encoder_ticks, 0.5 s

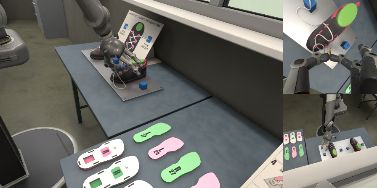R joints 48 24 14 125 9 11 3, 511 -283 109, 38 -12 -92, 53 -79 32, 0, tips 0 -13 159, 30 96 176, 0 8 159, -30 95 176. Torso joints 755. Base. Camera 50 -923 532, 56 59 -58, 76 -64 9
2600,2323,2209,3474,2149,2171,2087,0,0,-13,159,30,96,176,0,8,159,-30,95,176,755,0,0,2048

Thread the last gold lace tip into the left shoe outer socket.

2411,2314,2097,3486,1921,2101,1925,0,0,-5,153,30,95,176,0,-3,153,-30,95,176,754,0,0,2048
